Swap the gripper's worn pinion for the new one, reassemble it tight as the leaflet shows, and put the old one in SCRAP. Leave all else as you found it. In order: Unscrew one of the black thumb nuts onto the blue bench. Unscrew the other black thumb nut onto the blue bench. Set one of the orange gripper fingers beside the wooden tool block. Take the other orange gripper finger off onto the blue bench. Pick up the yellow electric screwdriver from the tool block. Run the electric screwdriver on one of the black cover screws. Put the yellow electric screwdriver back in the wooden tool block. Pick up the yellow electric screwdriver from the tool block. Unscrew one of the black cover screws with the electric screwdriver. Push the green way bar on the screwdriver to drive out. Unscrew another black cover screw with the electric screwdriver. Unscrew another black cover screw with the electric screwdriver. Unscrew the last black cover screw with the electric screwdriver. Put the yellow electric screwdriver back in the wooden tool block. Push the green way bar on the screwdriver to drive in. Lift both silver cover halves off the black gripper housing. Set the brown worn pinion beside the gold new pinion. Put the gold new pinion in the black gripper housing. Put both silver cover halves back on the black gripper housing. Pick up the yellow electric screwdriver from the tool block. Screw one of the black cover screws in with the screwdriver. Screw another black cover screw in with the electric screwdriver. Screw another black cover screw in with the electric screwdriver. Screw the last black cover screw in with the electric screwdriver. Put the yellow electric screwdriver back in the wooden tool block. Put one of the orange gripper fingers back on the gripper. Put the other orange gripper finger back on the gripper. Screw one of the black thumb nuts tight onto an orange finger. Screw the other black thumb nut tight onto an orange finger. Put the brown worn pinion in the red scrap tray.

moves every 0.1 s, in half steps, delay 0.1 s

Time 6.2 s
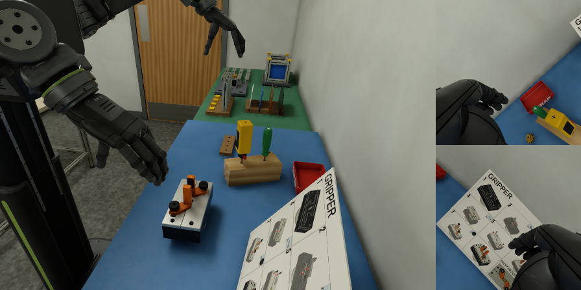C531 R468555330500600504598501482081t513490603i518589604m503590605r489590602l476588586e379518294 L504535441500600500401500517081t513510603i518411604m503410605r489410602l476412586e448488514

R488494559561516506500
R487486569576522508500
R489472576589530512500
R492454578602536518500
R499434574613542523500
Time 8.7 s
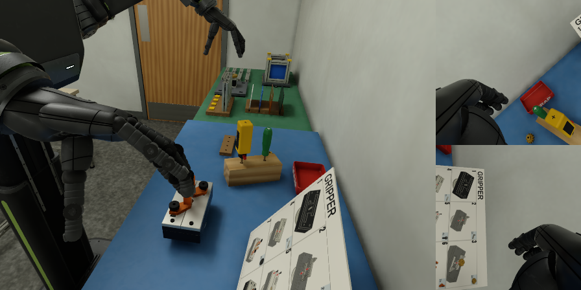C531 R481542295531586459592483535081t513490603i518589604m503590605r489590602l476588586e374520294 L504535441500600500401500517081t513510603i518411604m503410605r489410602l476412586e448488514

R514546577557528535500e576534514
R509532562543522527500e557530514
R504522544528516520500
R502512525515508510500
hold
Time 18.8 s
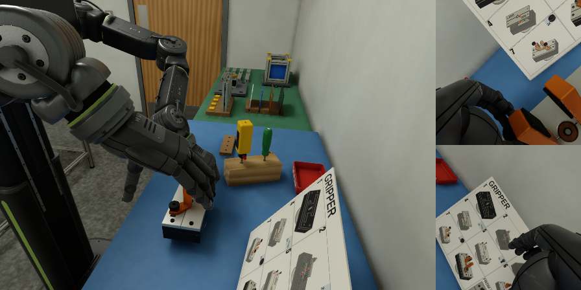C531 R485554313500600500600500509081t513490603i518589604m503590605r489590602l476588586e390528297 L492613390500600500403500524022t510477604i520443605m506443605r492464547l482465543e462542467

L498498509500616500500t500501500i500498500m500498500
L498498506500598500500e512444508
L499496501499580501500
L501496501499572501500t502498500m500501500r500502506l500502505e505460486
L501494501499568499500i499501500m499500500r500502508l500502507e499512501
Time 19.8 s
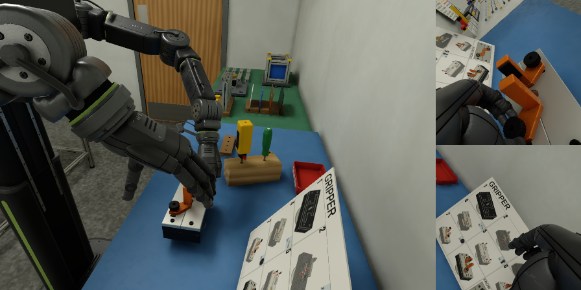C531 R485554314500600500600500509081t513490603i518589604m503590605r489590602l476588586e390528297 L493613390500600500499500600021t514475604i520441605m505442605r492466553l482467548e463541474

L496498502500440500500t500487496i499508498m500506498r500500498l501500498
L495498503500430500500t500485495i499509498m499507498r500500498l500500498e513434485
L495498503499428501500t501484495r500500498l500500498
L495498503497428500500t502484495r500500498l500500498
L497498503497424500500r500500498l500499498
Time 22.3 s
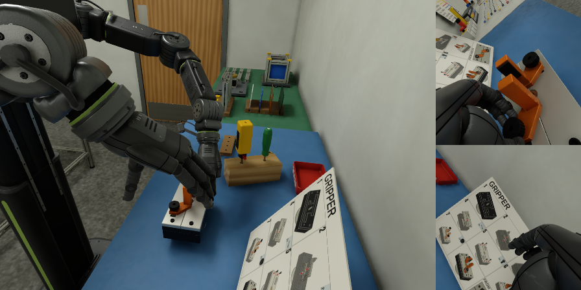C531 R485554313500600500600500509081t513490603i518589604m503590605r489590602l476588586e390528297 L493613390500600500489500599020t512475604i520442605m505442605r491466553l482467548e464539475

L496498502500428500500t501485495i499508498m500508497r500500498l501500498
L496498502497426500500r500500498l500500498
L499498501499414499500r500500498e490544505
L499496501499394499500
L500496500499378499500t503485495r500499498l500499498e485550457
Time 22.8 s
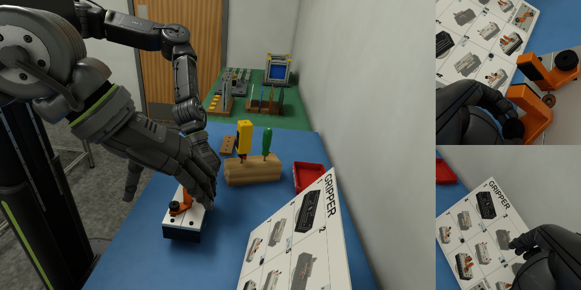C531 R485554313500600500600500509081t513490603i518589604m503590605r489590602l476588586e390528297 L492613390499600500438499578020t511475604i521442605m505442605r492466550l482467545e464535475

L500496500499370499500
L500496500500392497500
L499496501500434497500
Lt503483495i498506499m500507498r500499499l500499499
hold
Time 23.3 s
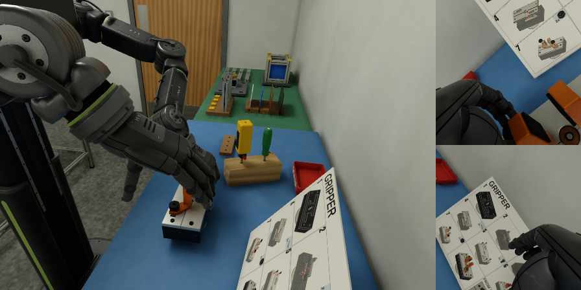C531 R484554313500600500600500509081t513490603i518589604m503590605r489590602l476588586e390528297 L492613390500600499400500509020t511476604i520443605m505443605r492465548l482466543e461545465

hold
hold
L499498501500500500500
hold
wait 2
L500498503501544501500t502490497i500504499m500504498
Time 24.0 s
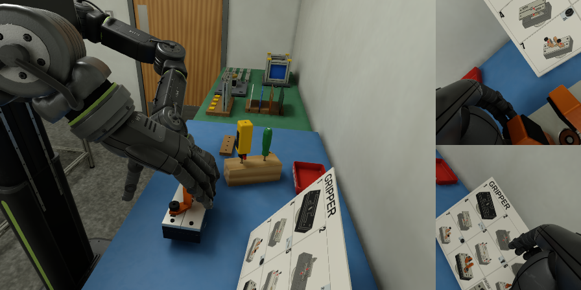C531 R485554313500600500600500509081t513490603i518589604m503590605r489590602l476588586e390528297 L492613390500600499400501506020t511475604i520443605m505442605r492464547l482465543e461545464

L499498504501588501500t500498500i500501500m500501500e515474556
L500498506500620500500t500501500i500499500m500499500
L499500507500626500500t499501500i500498500m500498500e517448553
L498500506500612500500t499501500i500498500m500497500
L499498504497596500500i500498500
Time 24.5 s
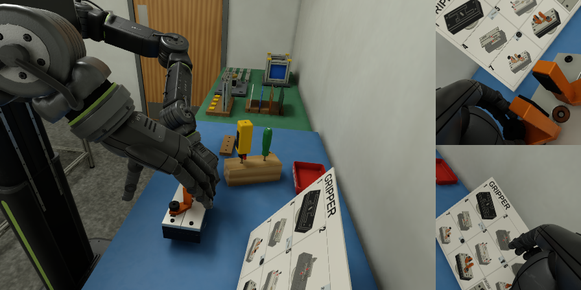C531 R485554314500600500600500509081t513490603i518589604m503590605r489590602l476588586e390528297 L492613390500600501421499561024t512478605i520441606m505441605r492464547l482465543e463540473

L497496503499582501500m500499500
L500494503497574500500t501498500i500505500m500505500r500502508l501502508
L503494503499570499500m500505500e496524499
L501496501497570500500t501499500i500503500m500502500l500501506
L497498503497568500500t501493498i500502499m500500499l500500501e480584504
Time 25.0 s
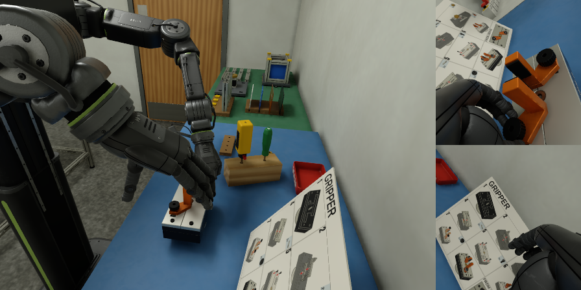C531 R484554313500600500600500509081t513490603i518589604m503590605r489590602l476588586e390528297 L493613390500600501474499596023t512478605i520442606m505443605r492466553l483467548e465532473

L496498504497534500500t500487496i499504498m500502498r500500498l500500498
L496498504499484499500t501484495i499507498m500505498
L496498502500446500500t500486496m500506498r500500497l501500498
L496498502500430500500i499508498r500500498l501500498e516430485
L495498503500428500500r500500498
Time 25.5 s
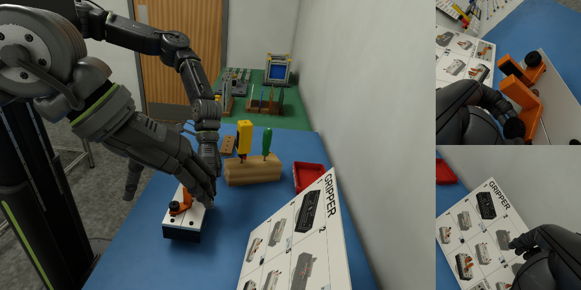C531 R485554313500600500600500509081t513490603i518589604m503590605r489590602l476588586e390528297 L493613390500600501485499599021t512475604i520442605m505442605r492466553l482467548e464538475

L496498502499428501500r500500498l500500498
L496498502497424500500r500500498l500500498
L499498501499408499500
L499496501499390499500t503487496r500499498l500499498e487554475
L500496500499376499500
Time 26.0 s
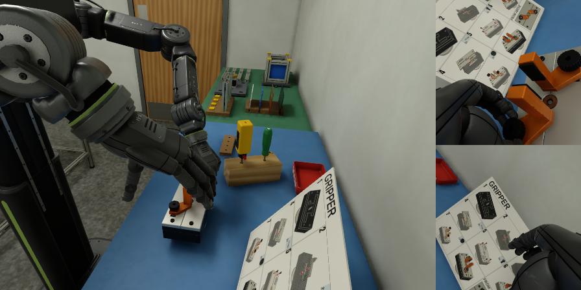C531 R485554313500600500600500509081t513490603i518589604m503590605r489590602l476588586e390528297 L492613390499600501434499575020t511475604i520442605m505442604r492467550l482467545e464536475

L499496499500376497500t503489497i499506499m500505499
L497498500500438497500t501495499i500502500m500502500e491520459
L499498501500524497500t500499500i500499500m500499500r500501501l500501501
L499498504500592500500t501501500i500498500m500499500
L499500507501622501500t500501500i500498500m500498500e516454549
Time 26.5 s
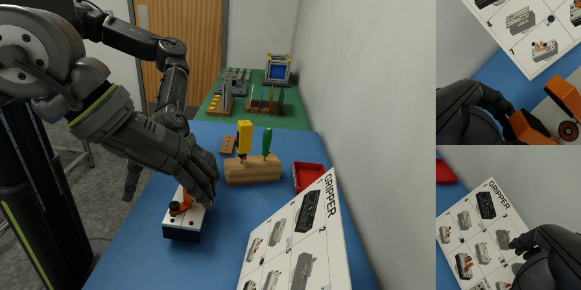C531 R484554313500600500600500509081t513490603i518589604m503590605r489590602l476588586e390528297 L492613390500600500404500526022t510477604i520442605m505442605r492466549l482466544e462543468

L499500507500614500500
L499498504497596500500
L497496503499582501500
R497498500 L500496503500574500500t502499500m500504500r500499506l500500505
L503494500499570499500t502498500i499502500m500501500e497510497
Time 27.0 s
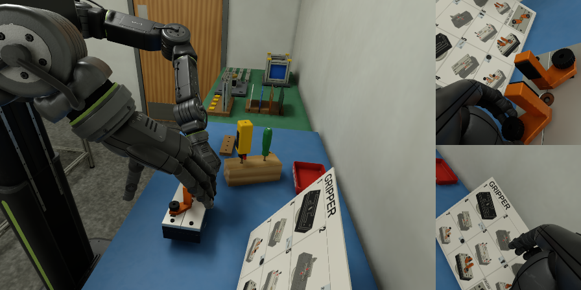C531 R485554313500600500600500509081t513490603i518589604m503590605r489590602l476588586e390528297 L492614390499600501451499587025t511478604i520440605m505440605r492467549l482467545e465533474

L503494500497570500500t502494499i499504499m500503499r499499504l500500503
L500496503497570500500t501488497i499506499m500504498r499499498l500499499
Lt501485495i499507498m500506498l501500498
L497498503497500500500t500487496l501499498
L496498502500458500500t500487496i499508498m500506498r500500498l501500498
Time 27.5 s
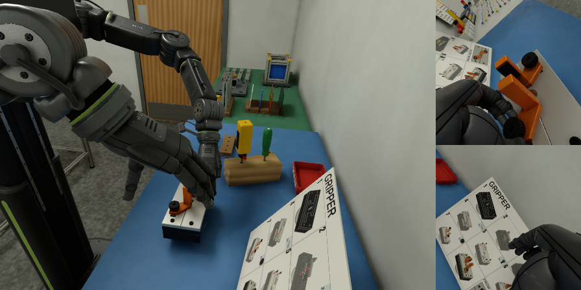C531 R485554314500600500600500509081t513490603i518589604m503590605r489590602l476588586e390528297 L493613390500600500499500600021t513475604i520441605m505442605r491465553l482467548e463539474

L496496502500436500500r500500498
L495496503499430499500r500500498l500500498
L495498503497432500500r500500498
L496498502497432500500
L499498501499426501500r500499498l500499498e493538505
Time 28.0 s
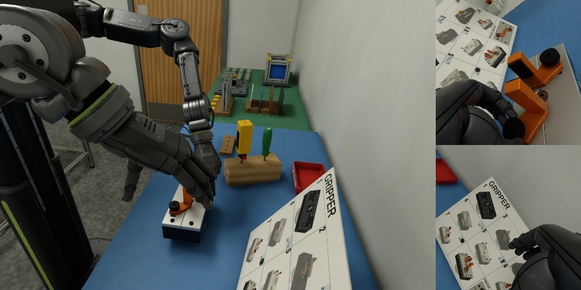C531 R485554313500600500600500509081t513490603i518589604m503590605r489590602l476588586e390528297 L492613390500600500455500589021t512475604i520442605m505442605r491466550l482466545e465531474

L499496501499406499500
L499496501499386499500e488550465
L499496499500374497500
L499496499500390497500t502491498i499505499m500504499r500499499
L499496501500466497500t501497500i500501500m500501500r500500499
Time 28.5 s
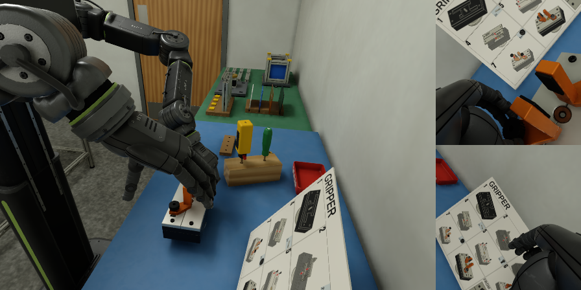C531 R485554313500600500600500509081t513490603i518589604m503590605r489590602l476588586e390528297 L492613390499600500409499541021t511475604i520442605m505442605r492465548l482465543e463540470

L499498501500548500500t501500500i500499500m500499500r500500501e506486527
L500498506500604500500t501500500i500498500m500498500r500501501e514460553
L498498506500620500500t500500499i500498500
L498498506500608500500
L497498503499590501500e511444497
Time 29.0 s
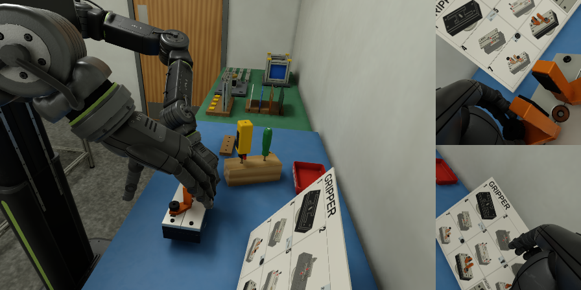C531 R485554314500600500600500509081t513490603i518589604m503590605r489590602l476588586e390528297 L492613390500600501428499569025t512477604i520440605m505440605r492465548l482465543e464535474

L500498503499576501500m500501500e508452485
L501496501499570499500t501499501m500504500r500501507l500502507e502482491
L501494501499568499500t501499500i500501500m500501500
L500496503497568500500t501493498i500504499m500502499r500500504l500501504e485570516
L499496501497570500500t501488496i499506498m500504498r500499498l501499498
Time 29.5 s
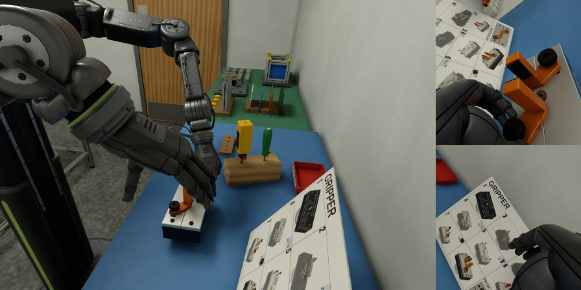C531 R485554313500600500600500509081t513490603i518589604m503590605r489590602l476588586e390528297 L493613390500600501472499596024t513478604i520440605m505442605r492466554l482467548e465531473

L499498504497542500500t501487496i499506499m500505498l501499498
L497498503497494500500t500488497i499507499m500506498l501499498
L496498502500452500500t500489497r500500498l500500498e507466507
L496496502500432500500t500490498i500506499m500505499r500500498l500500498e514438491
L495498503500428500500t501489497i499506499r500500498l500500498
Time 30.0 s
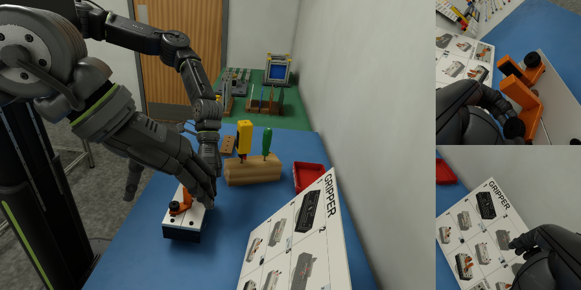C531 R485554313500600500600500509081t513490603i518589604m503590605r489590602l476588586e390528297 L493613390500600500488500599021t513475604i520442605m505442604r492465552l482466546e464538475

L495498503497428500500r500500498
L496498502497426500500t502487497i499507499m500507498r500500498l500499498
L499498501499412499500r500499498e491544498
L500498500499394499500
L500498500499378499500e485554454
